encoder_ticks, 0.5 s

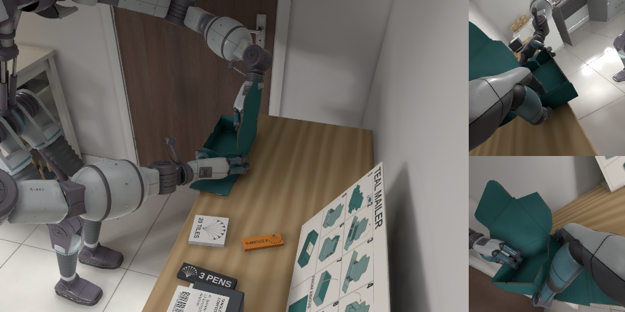R joints 69 45 -88 101 129 11 8, 658 40 831, -1 94 -35, 100 0 -2, 119, tips 20 -17 149, 30 135 148, 6 135 151. L joints 75 52 -69 89 -77 63 113, 678 233 828, 0 0 -100, 1 100 0, 6, tips 22 -46 152, 29 -72 153, 6 -73 153. Torso joints 496. Base. Camera 938 -922 1593, -19 77 -60, 97 25 2
2838,2556,1045,3196,3511,2171,2133,119,20,-17,149,30,135,148,6,135,151,2906,2638,1259,3059,1168,2765,3339,6,22,-46,152,29,-72,153,6,-73,153,496,0,0,2048

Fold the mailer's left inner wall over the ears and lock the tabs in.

2837,2554,1046,3195,3509,2169,2133,117,18,-6,151,30,123,152,6,129,151,2908,2641,1260,3064,1169,2767,3344,0,25,-68,144,29,-58,148,7,-67,151,496,0,0,2048
